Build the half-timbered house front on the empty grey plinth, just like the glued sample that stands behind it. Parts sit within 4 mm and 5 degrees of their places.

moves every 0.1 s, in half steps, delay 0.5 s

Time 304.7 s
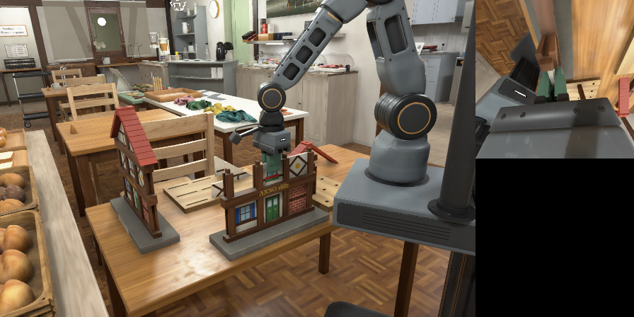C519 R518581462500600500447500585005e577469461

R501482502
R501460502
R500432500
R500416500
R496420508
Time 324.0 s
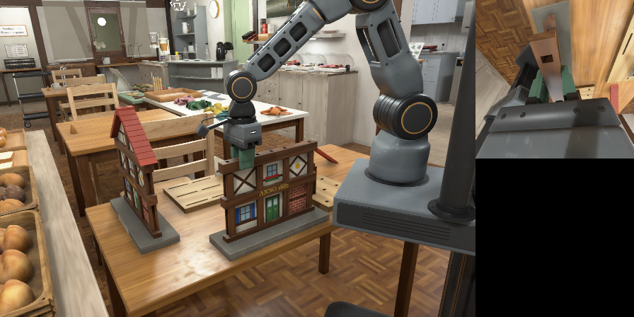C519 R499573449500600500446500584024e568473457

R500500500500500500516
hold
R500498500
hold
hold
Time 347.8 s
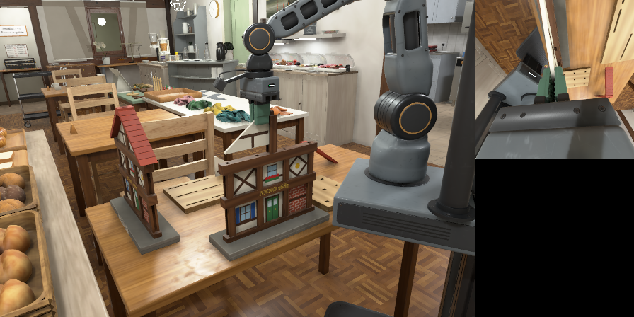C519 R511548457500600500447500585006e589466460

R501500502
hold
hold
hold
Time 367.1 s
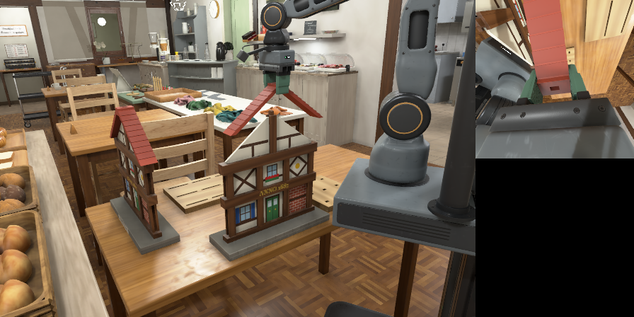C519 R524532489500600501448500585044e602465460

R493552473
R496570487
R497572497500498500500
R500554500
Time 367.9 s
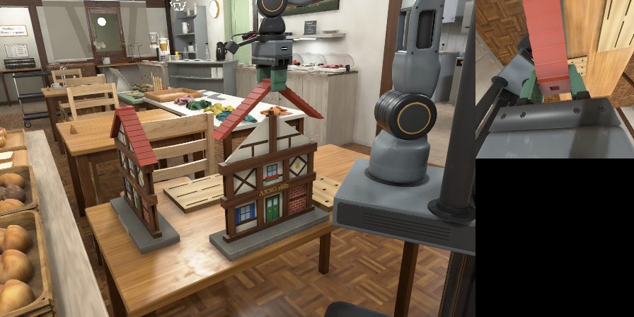C519 R518529462500600500447500585044e602465460

hold
hold
R498502501
R498506501
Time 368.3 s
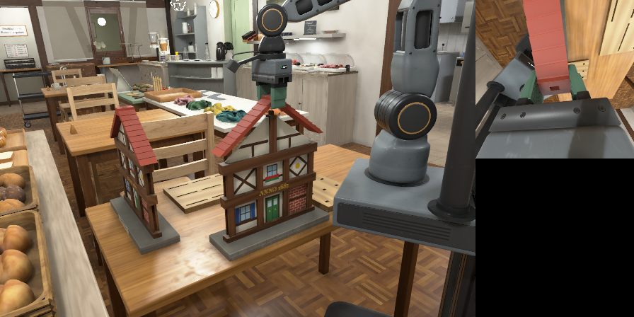C519 R518538461500600500446500584044e600465460

R501508502
R503510501
R500510500
R500510500
R500508500
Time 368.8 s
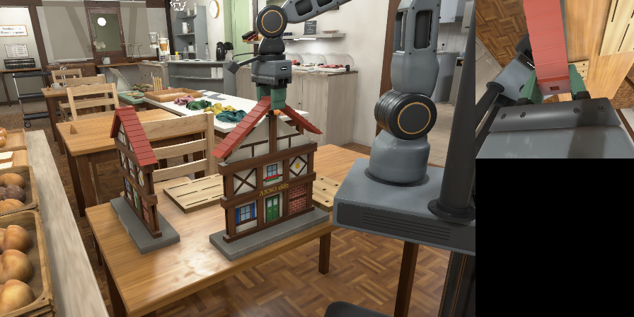C519 R518538461500600500446500584044e600465460

R500508500
R500510500
R500510500
R500510500
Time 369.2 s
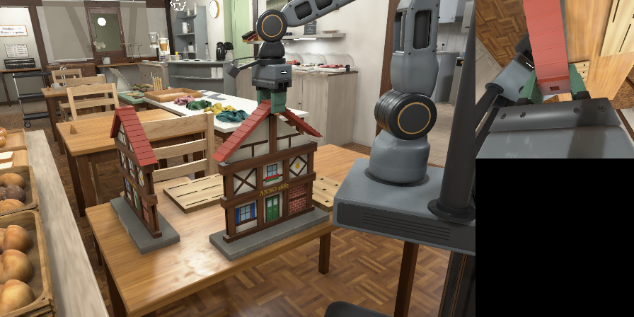C519 R518541462500600500446500584044e600465460

R500510500
R500508500
hold
hold
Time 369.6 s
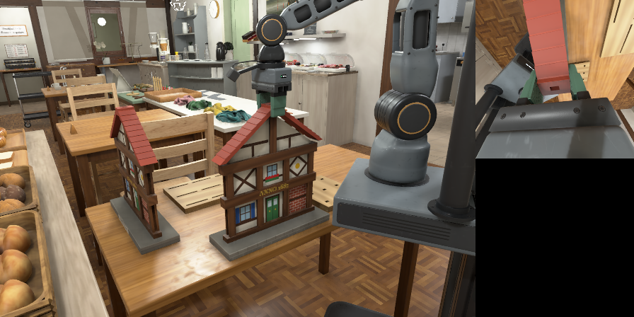C519 R518543462500600500446500584044e599465460

R500500500
hold
hold
hold
R500500500500500500516
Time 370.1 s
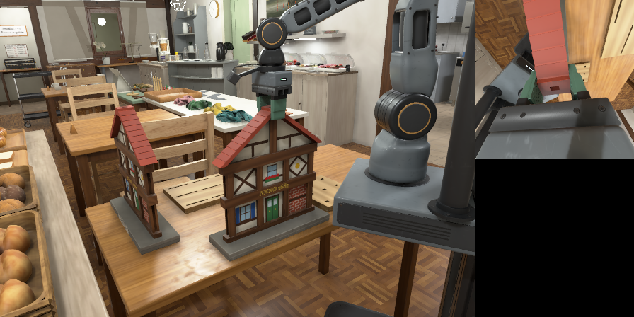C519 R518544462500600500446500584044e598465460

hold
hold
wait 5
R500484500
R501464502
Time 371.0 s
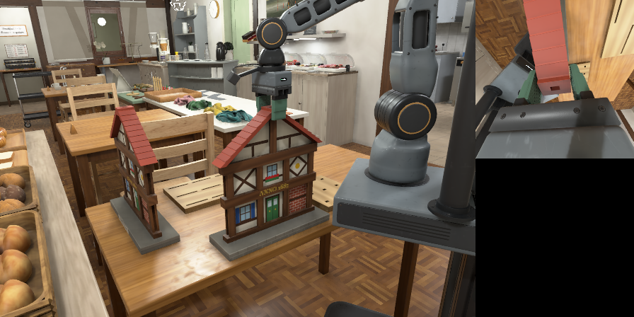C519 R518544462500600500446500584055e598465460

R505442503500502500500
R512430504500506500500
R534434514500510500500
R559450525500512500500
R574462533499514498500
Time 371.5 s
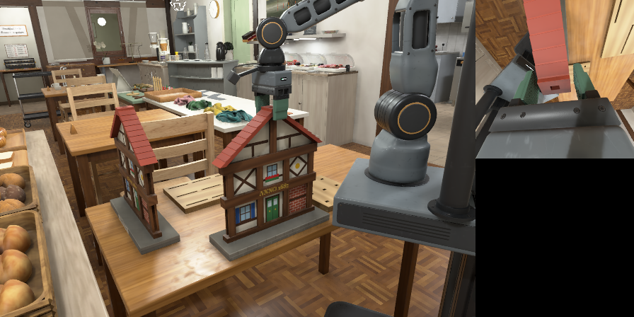C519 R518543462500600500446500584060e599465460

R576472532499514498500
R561480526500512500500
R544486517500508500500
R522494510
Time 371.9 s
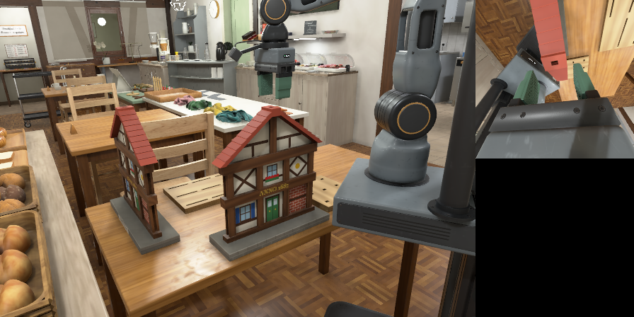C519 R521530463500600500450500586060e606465460

hold
hold
hold
hold
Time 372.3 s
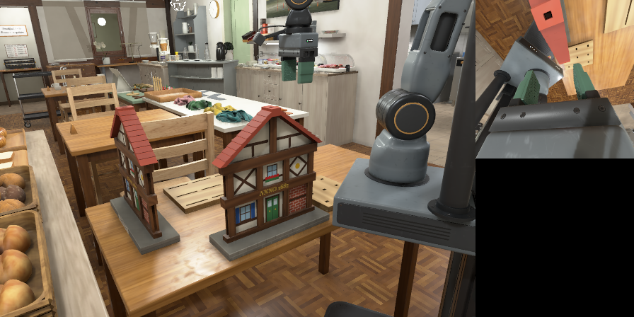C519 R536523469499600500458500591060e621468457

hold
hold
hold
hold
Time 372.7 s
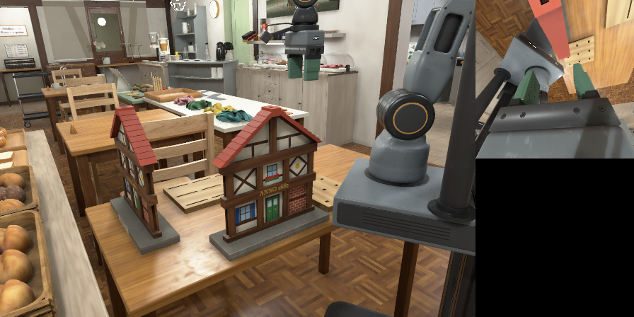C519 R539522471500600500460500591060e623469456

hold
hold
hold
hold
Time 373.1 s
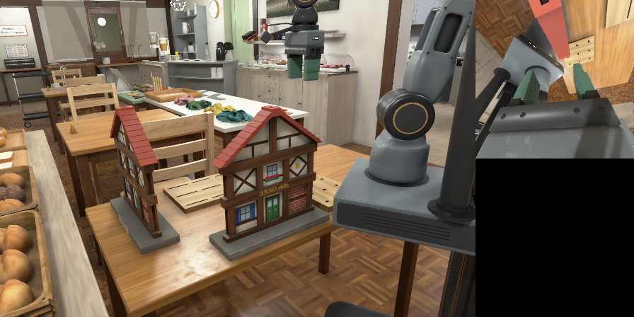C519 R539522471500600500460500591060e623469456

hold
hold
hold
hold
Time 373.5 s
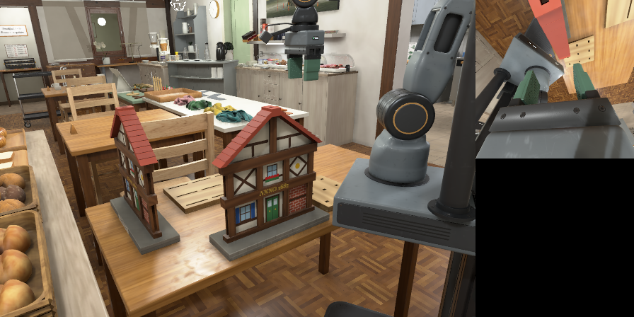C519 R539522471500600500460500591060e623469456

done
